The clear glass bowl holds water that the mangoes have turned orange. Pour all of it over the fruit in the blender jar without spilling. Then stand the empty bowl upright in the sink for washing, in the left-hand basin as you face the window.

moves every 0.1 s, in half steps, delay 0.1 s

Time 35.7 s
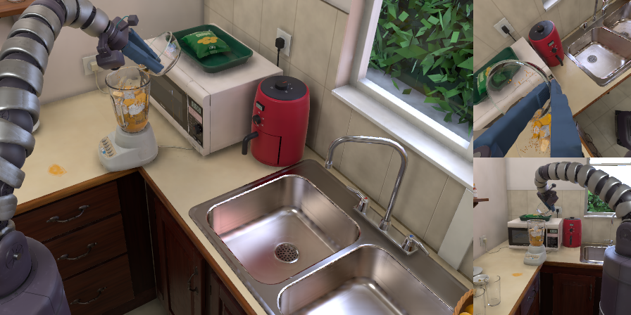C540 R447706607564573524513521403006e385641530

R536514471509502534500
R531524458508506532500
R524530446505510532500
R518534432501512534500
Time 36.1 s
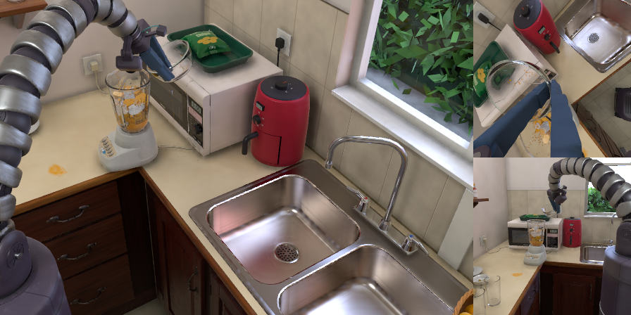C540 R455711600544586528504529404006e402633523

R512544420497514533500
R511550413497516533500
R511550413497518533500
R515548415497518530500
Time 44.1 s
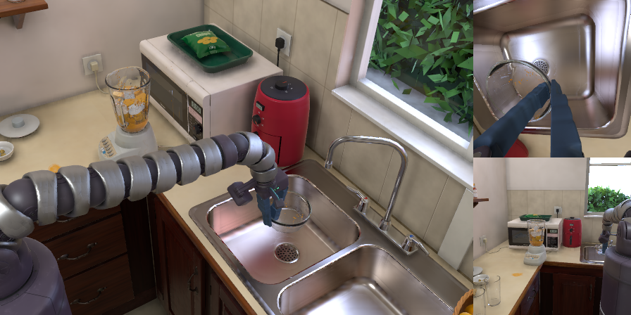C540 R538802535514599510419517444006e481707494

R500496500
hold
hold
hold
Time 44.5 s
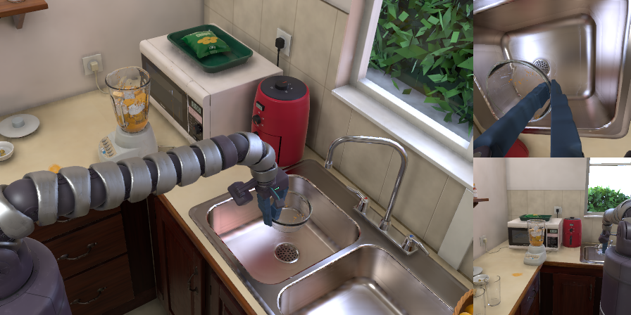C540 R538802536514598510419517444006e481708494

hold
hold
hold
hold
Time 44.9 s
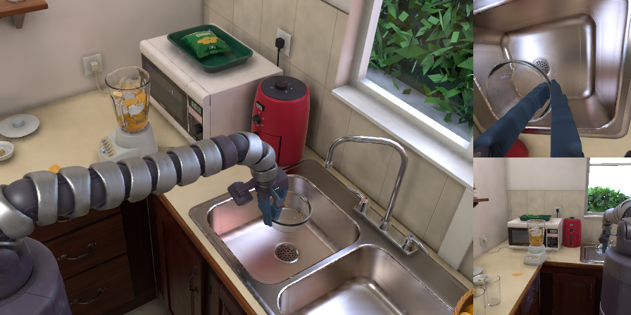C540 R538802536514598510419517444006e481708494

hold
hold
hold
hold
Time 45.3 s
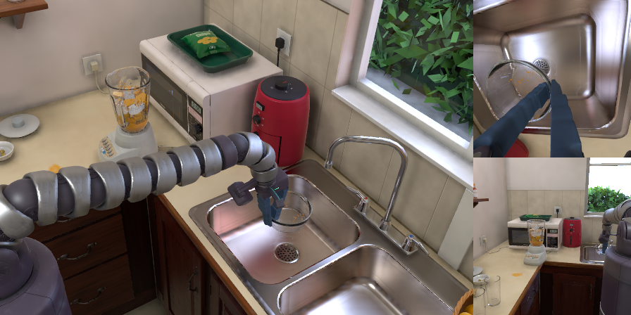C540 R538802536514598510419517444006e481708494

hold
hold
R491494495
R483494489
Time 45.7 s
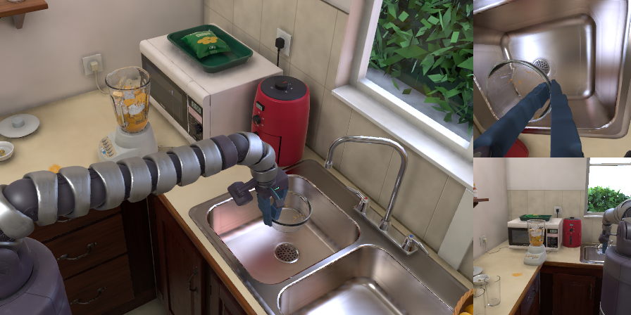C540 R538803536514599510419517444006e481708494

R474490484
R468492481
R473492482
R481492488
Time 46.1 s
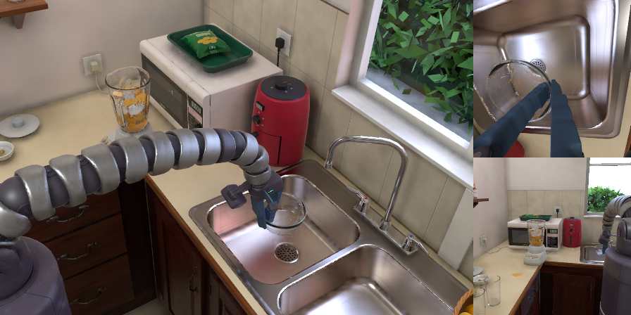C540 R533803532515598510419518445006e480696494

R488496492
hold
hold
hold
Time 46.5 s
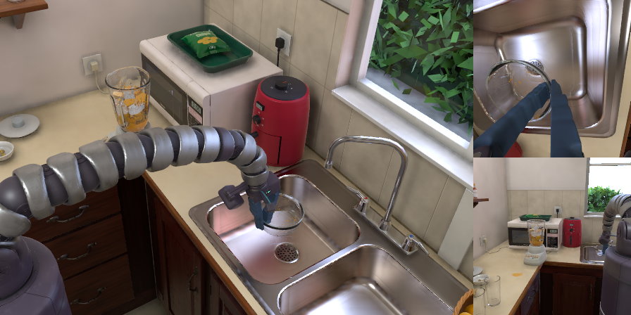C540 R532802531514598510419517444006e479693493

hold
hold
R496494499
R493492502
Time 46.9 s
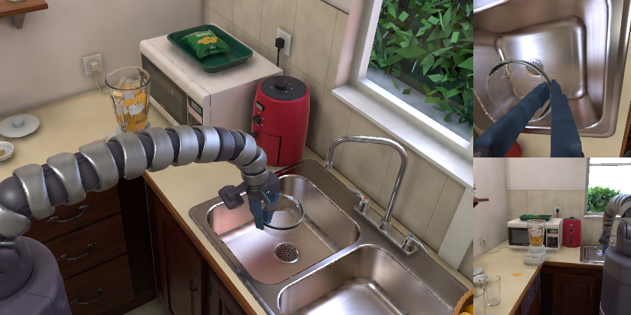C540 R531803531514598510419517444006e479693493

hold
R497492500
hold
hold
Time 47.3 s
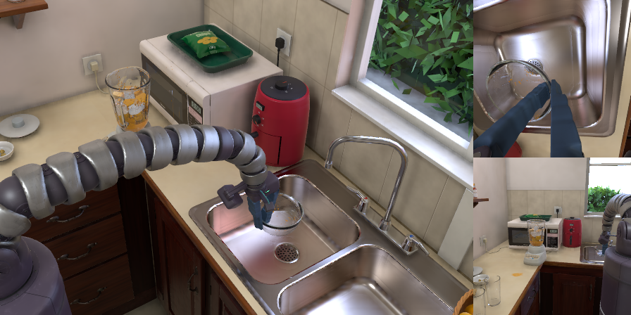C540 R531802532514599510419517444006e479693494

R499494499
R499502499
R499514499e497526506
R497528497e496538504
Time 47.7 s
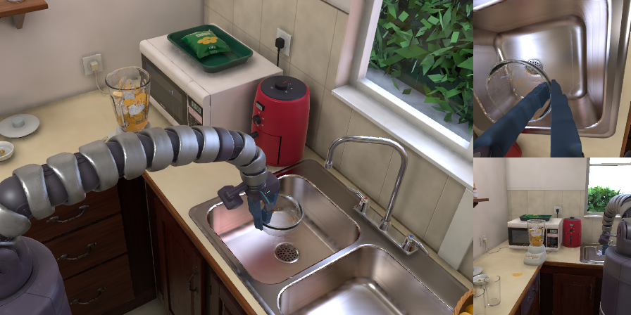C540 R531804532514598510419517444006e479693494

R494540497e497548503
R496546499e500554503
R497544500e501552501
R497542500e500548500
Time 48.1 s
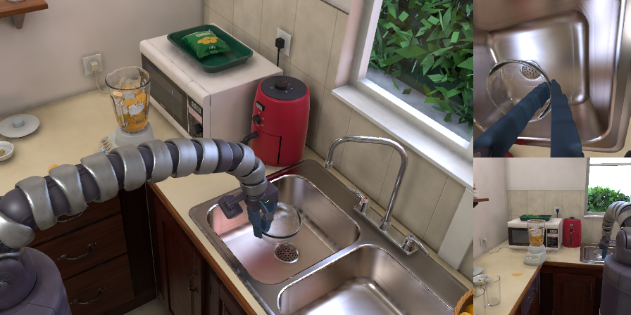C540 R531814532514599510419517444006e479703494

R497538497e501546499
R497538497e501548499
R499538499e500546500
R499538499e500546500
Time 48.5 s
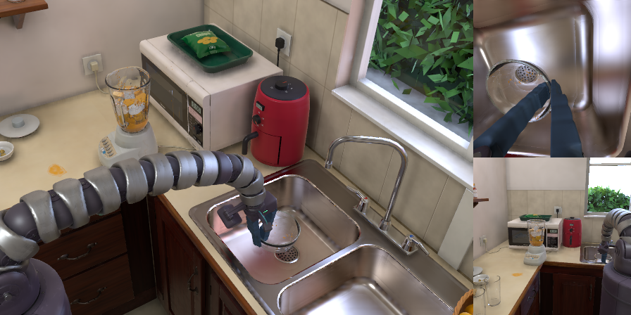C540 R531824532514599510419517444006e479714494

R497538497e500546500
R497536497e500544500
R497528500e500538500
R497516500
